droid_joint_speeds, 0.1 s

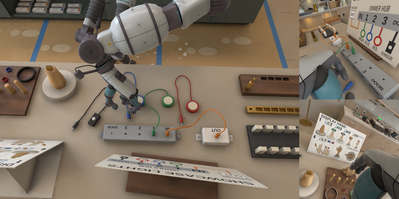R joints 152 26 -81 119 83 -98 92, 597 72 322, 0 0 -100, 100 0 0, 119, tips 21 -14 152, 30 130 154, 6 130 155. L joints -34 107 61 121 54 -101 153, 669 498 35, 34 6 -94, 15 -99 -1, 19, tips 25 -30 134, 26 -86 135, 9 -54 93. Torso joints 274. Camera 975 750 820, -44 -20 -88, -42 91 0

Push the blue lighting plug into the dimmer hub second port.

[0.03, 0.00, 0.02, -0.02, 0.03, -0.02, -0.02, 0.00, 0.000, 0.000, 0.000, 0.000, 0.000, 0.000, 0.000, 0.000, 0.000, 0.13, 0.05, -0.16, -0.01, 0.08, 0.02, 0.21, 0.84, 0.000, 0.000, 0.000, 0.000, 0.000, 0.000, 0.000, 0.000, 0.000, -0.020]
